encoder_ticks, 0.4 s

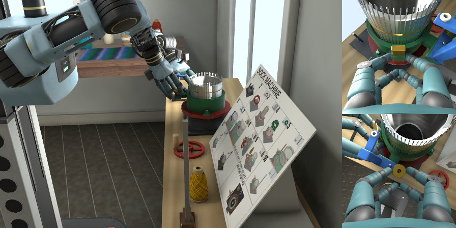R joints 117 5 -115 105 -94 54 -13, 438 86 896, 37 18 -91, 44 -90 0, 27, tips 18 -22 130, 19 22 131, -19 10 127, -19 -9 127. L joints 77 73 -93 115 -87 37 -110, 499 189 854, 39 -55 -74, -82 -57 0, 19, tips 19 17 130, 19 -19 130, -19 -4 125, -19 4 125. Torso joints 623. Base. Camera 446 -1002 1321, -2 91 -42, 100 0 -4
3380,2099,737,3242,977,2666,1897,27,18,-22,130,19,22,131,-19,10,127,-19,-9,127,2927,2876,994,3352,1061,2472,801,19,19,17,130,19,-19,130,-19,-4,125,-19,4,125,623,0,0,2048

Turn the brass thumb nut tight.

3223,2258,830,3149,1195,2634,921,22,18,-20,130,19,18,130,-19,17,130,-19,-16,130,2927,2879,994,3353,1063,2471,799,4,19,-20,107,19,33,76,-19,32,89,-19,-33,89,623,0,0,2048
